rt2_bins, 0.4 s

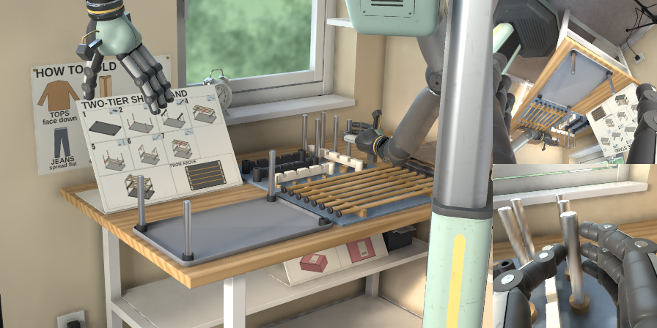R 225 -683 105, 67 -74 0, -74 -67 -1, 13, tips 0 -18 145, 23 13 146, 0 13 147, -23 14 147. L 460 362 404, -4 -26 -96, 99 -14 0, 126, tips 0 76 145, 23 -74 147, 0 -74 147, -23 -74 147. Base. Camera -114 1518 666, 28 -92 -29, -96 -29 1

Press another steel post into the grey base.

0 128 128 136 128 128 128 244 128 137 125 128 124 127 128 124 128 128 125 127 128 128 128 128 128 128 0 128 128 128 128 128 128 128 128 128 128 128 128 128 128 128
